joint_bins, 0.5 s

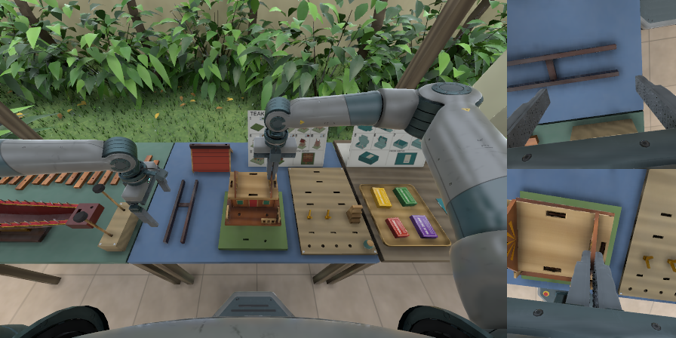R joints 89 25 -99 107 -95 81 -97, 550 -65 1014, 0 0 -100, 0 -100 0, 5. L joints 93 63 -117 127 76 -70 -24, 455 333 963, 0 0 -100, -100 1 0, 128. Torso joints 832. Base. Head 0 50. Camera 133 2 1552, 64 0 -77, 0 -100 0

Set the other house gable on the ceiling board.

128 129 129 128 128 127 127 51 127 120 131 117 134 129 124 255 128 128 128 128 128 128
